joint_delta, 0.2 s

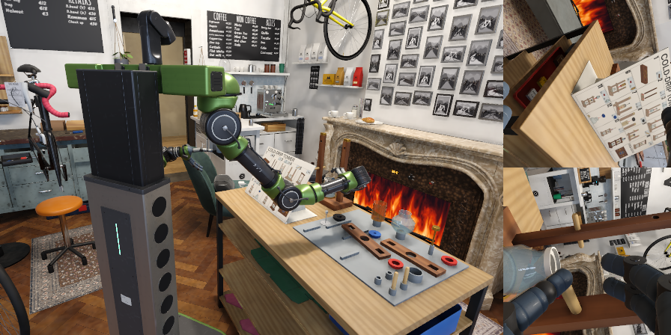R joints 46 37 67 49 -93 -71, 680 -523 186, 83 55 -1, 4 -4 100, 25, tips 0 -21 146, 12 20 147, -12 21 146. L joints 23 11 98 103 -86 86, 610 195 183, 57 -72 -40, -10 -54 84, 126, tips 0 75 145, 12 -74 147, -12 -74 147. Torso joints 577. Base. Camera -728 -709 657, 87 39 -31, 42 -91 2

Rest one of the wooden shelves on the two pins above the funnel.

R499512480500506494500t500500500i500500500m500500500 B500500500
